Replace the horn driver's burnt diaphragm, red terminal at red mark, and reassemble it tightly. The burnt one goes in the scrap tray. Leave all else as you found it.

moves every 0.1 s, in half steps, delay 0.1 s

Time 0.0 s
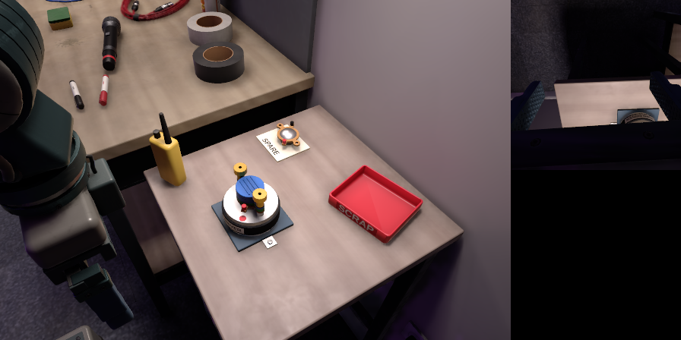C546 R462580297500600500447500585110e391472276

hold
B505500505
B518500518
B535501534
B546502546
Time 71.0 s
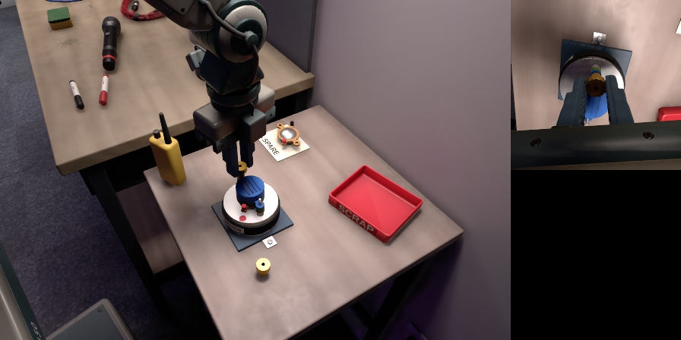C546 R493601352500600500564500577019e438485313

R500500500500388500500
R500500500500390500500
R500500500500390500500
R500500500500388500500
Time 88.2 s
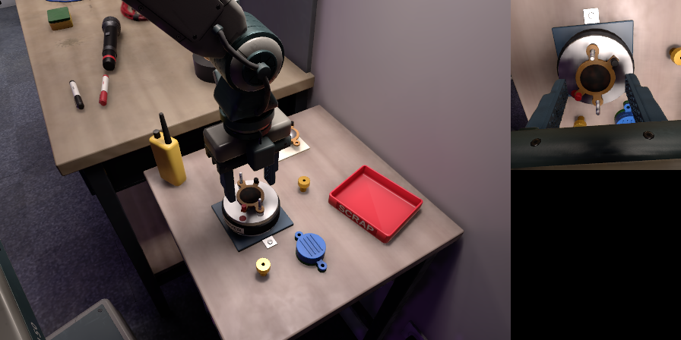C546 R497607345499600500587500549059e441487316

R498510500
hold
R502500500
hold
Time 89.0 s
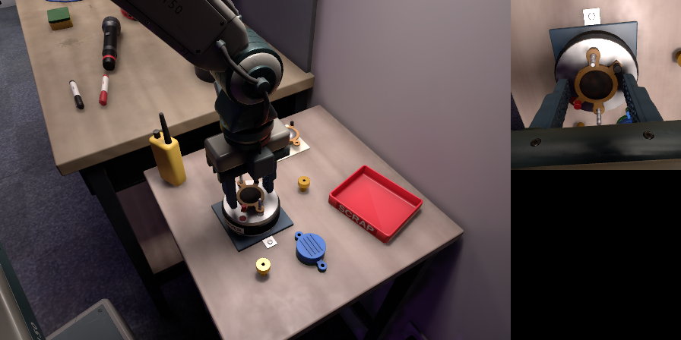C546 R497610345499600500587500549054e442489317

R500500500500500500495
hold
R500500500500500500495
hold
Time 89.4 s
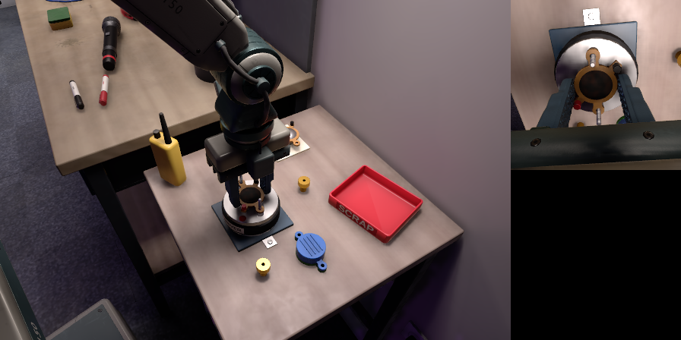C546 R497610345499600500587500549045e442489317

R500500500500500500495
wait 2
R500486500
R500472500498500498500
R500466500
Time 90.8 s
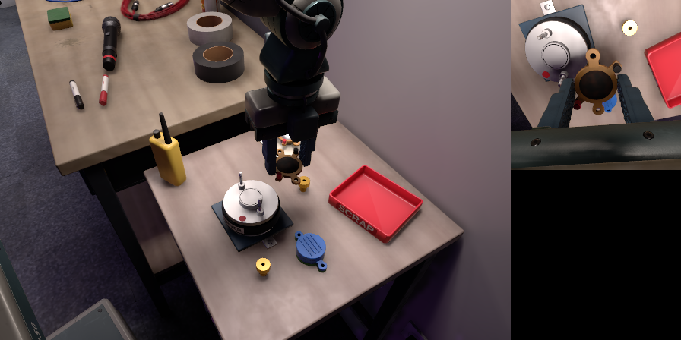C546 R514594346499600500595501530044e444489315

R602502510500536498500
R602506510500536498500
R600514510500536500500
R585540510500532500500
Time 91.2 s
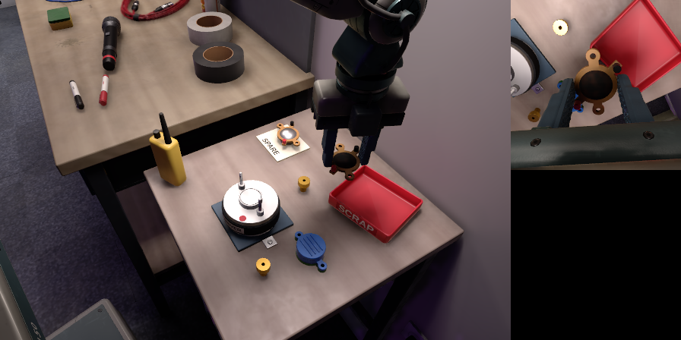C546 R535595349500600500600500503044e457501321

R569564508500524498500
R546576506500516498500
R524576501500508498500
R510560501
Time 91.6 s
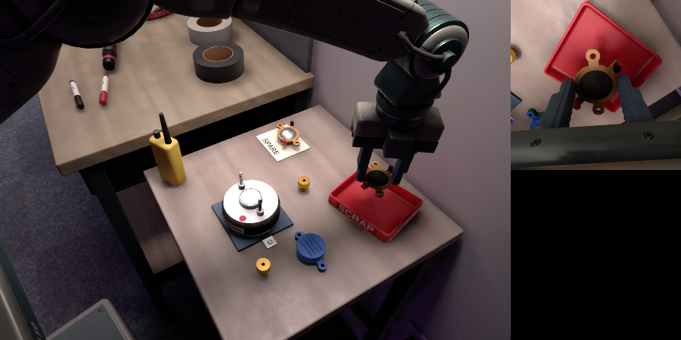C546 R548608350499600499599501487044e469518325

R504540502
R500518500
R498506500
hold
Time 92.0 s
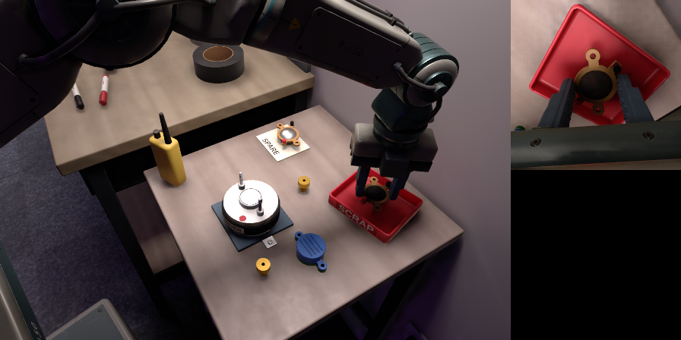C546 R549616350500600500599500487044e472523326

hold
R500500500
R500504500
R500508500
R500510500502502500500
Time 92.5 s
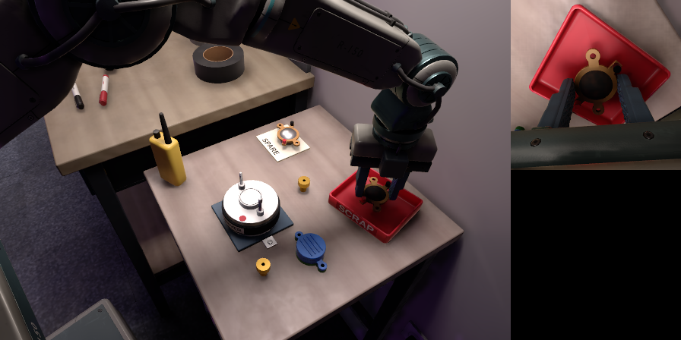C546 R549616350500600500599500487044e472523326

R500510500
R500510498500500500500
R500510500
R500510500
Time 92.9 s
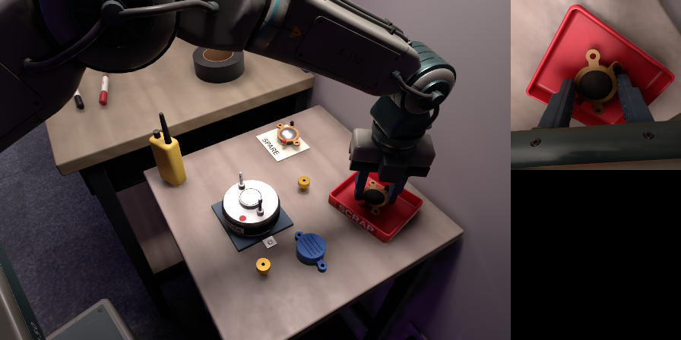C546 R549619350500600500599500486044e472524326

R500510500
R500510500
R500510500
R500510500
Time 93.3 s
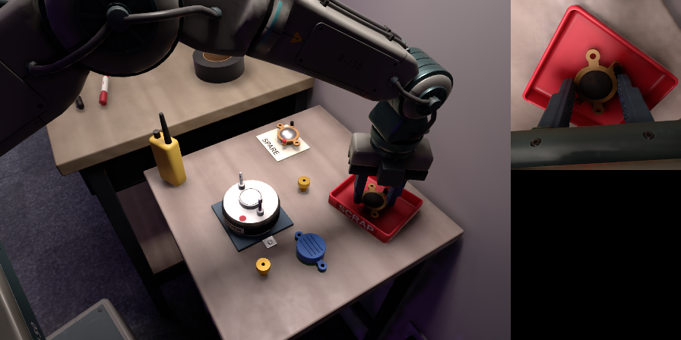C546 R549621350500600500599500486044e473525326

R500510500
R500510500
R500510500
R500500500
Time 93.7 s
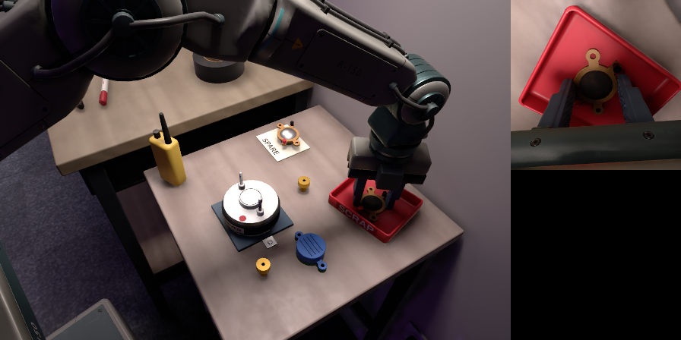C546 R549623350500600500599500486044e473526327

hold
hold
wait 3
R500500500500500500512
hold
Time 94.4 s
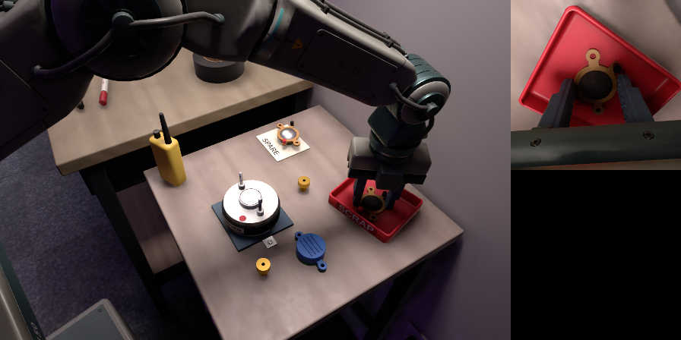C546 R549623350500600500599500486044e473526327

hold
hold
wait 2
R500484500
R498464502
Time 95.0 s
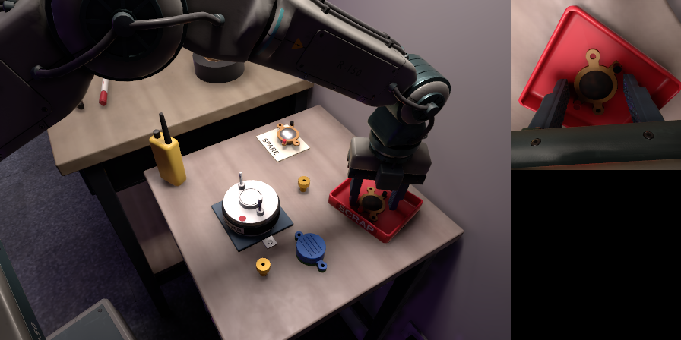C546 R549623350500600500599500486056e473526327

R489446511500496500500
R479440526500488500500
R462448548500478500500
R446464566500472500500
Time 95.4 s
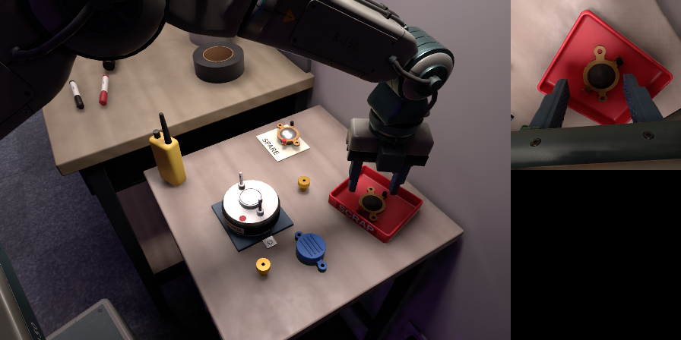C546 R547613353500600500599500490056e470521327

R438480577500468500500
R438484577500468500500
R438486577500468500500
R436488577500466500500
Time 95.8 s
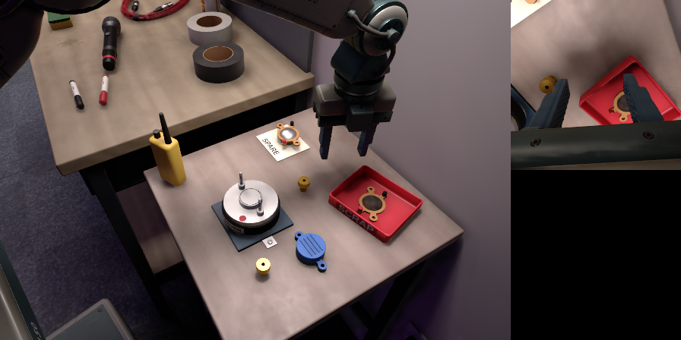C546 R535607368500600500599500512056e462514332

R436488579500466500500
R438492577500468500500
R443502568500472500500
R453514557500476500500
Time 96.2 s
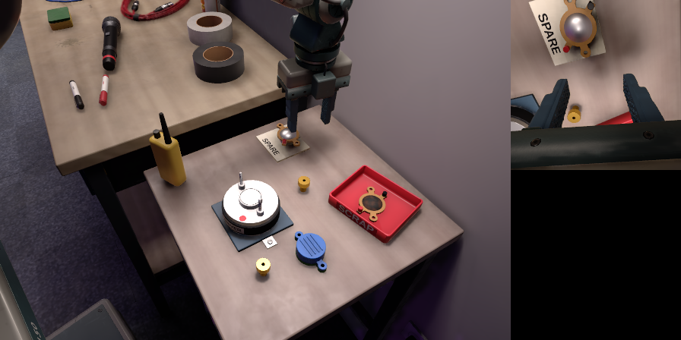C546 R522605384500600500593500536056e455511339

R472524535500484500500
R488526517
R498516504
hold
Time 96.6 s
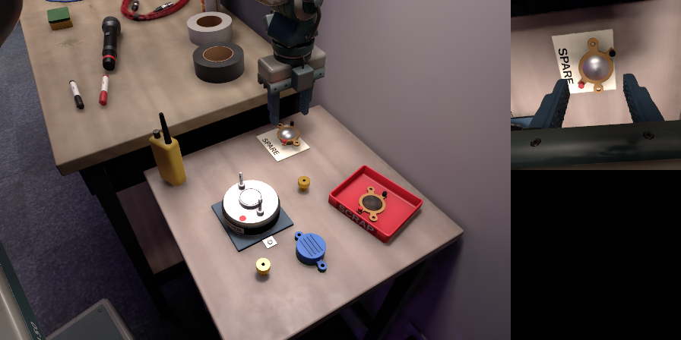C546 R515609393501600500588500547056e453513343

R500500500
hold
R500502500500498500503
R502514500
R502528500500496502500
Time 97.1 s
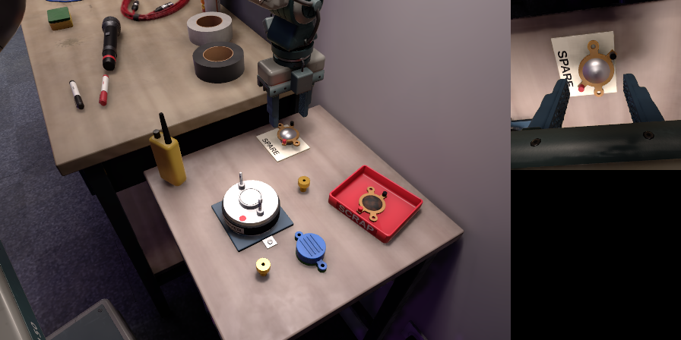C546 R515610393500600500588500547057e453513343

R502538500
R500540498
R498534500e512514499
R500524500
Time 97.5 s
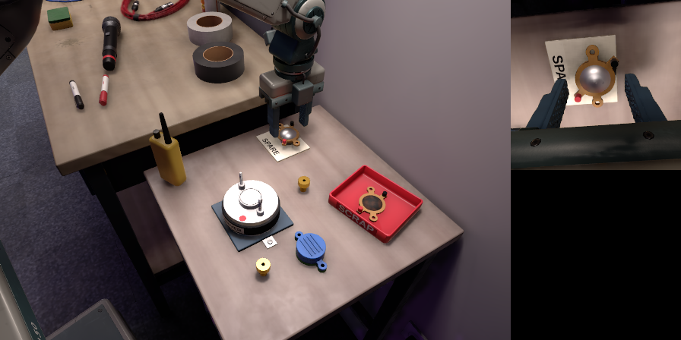C546 R515617393499600500587501549059e455517344

R500512498
R500504500
hold
hold
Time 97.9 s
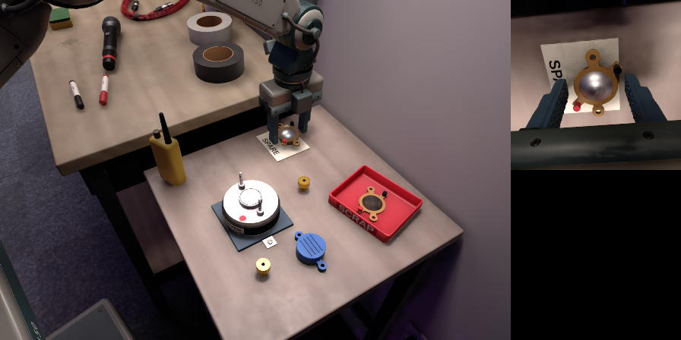C546 R515620393500600500587500549059e456518344

R500500500500500500496
hold
R500500500500500500496
hold
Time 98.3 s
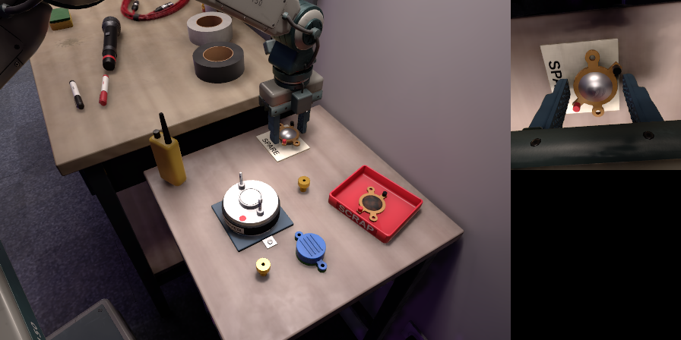C546 R515620393500600500587501549051e456518344

R500498500500500500496
hold
R500500500500500500496
R500500500
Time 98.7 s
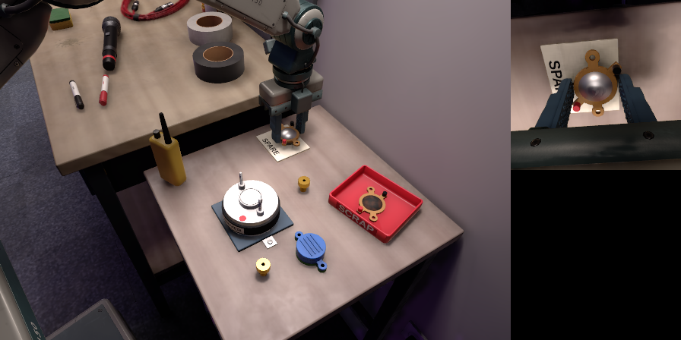C546 R515620393500600500587501549044e456518344

R500500500500500500496
hold
R500500500500500500496
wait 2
R500488500
R498472496
R494454483502500498500
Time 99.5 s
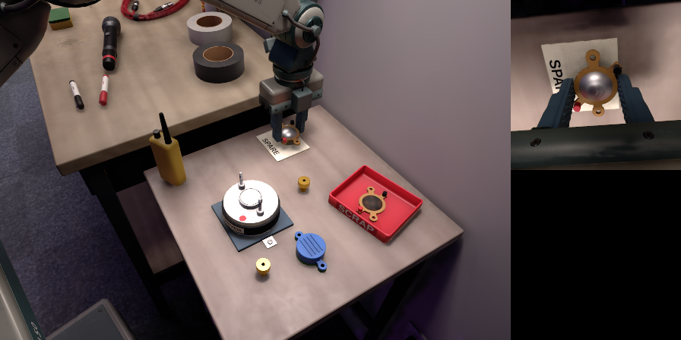C546 R515619393500600500587501549044e456518344

R488444466
R479444443500500500500
R471452422
R467460409
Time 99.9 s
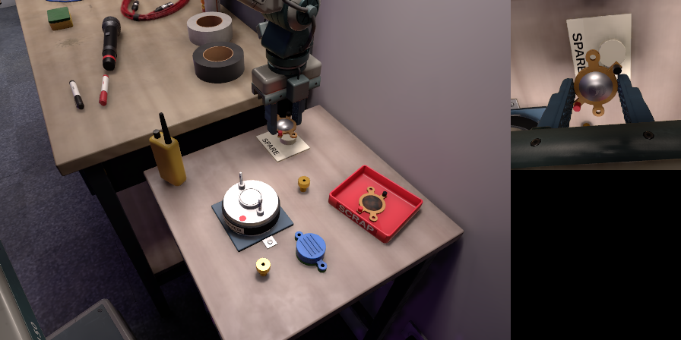C546 R512608384500600501587499549044e452508338

R465466405
R463470405
R465470403
R465474405
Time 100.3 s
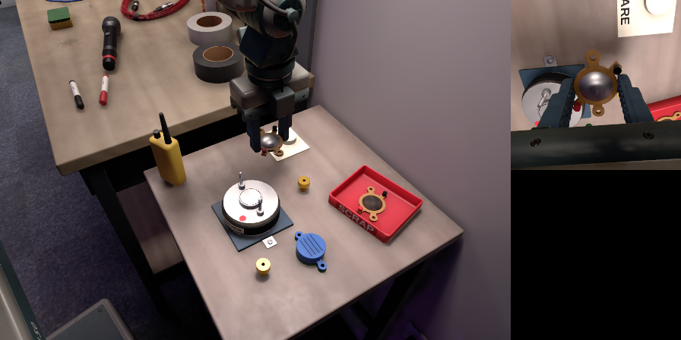C546 R504600364500600501587499549044e444493326

R467484409
R472504428
R482522451
R493530477
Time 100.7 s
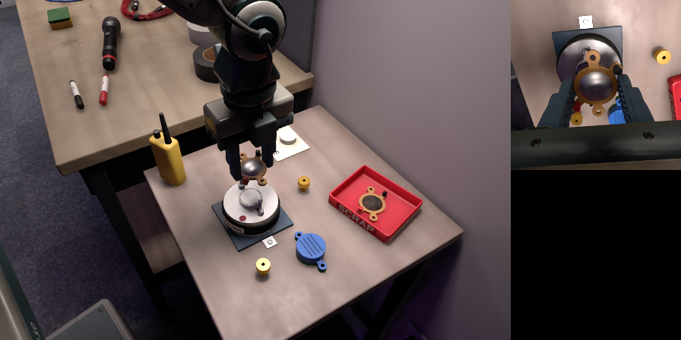C546 R497599347500600501587500549044e437485316

R497526492
R500514500
hold
hold
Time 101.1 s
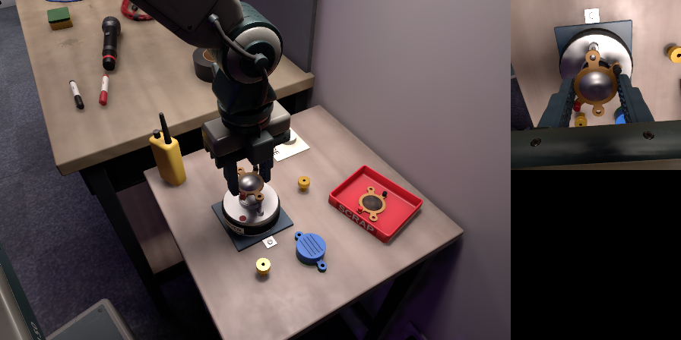C546 R497603345500600500587500549044e438486316

hold
R500500500
R500500498
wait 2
R500502500
R500506500
R500510500
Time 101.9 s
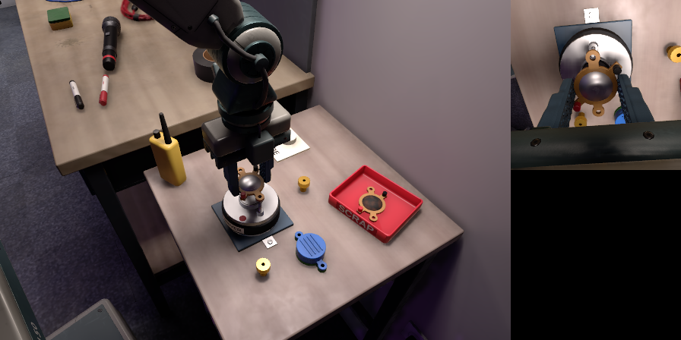C546 R497603345500600500587500549044e438486316

R500510500
R500510500
R500510500
R500510500
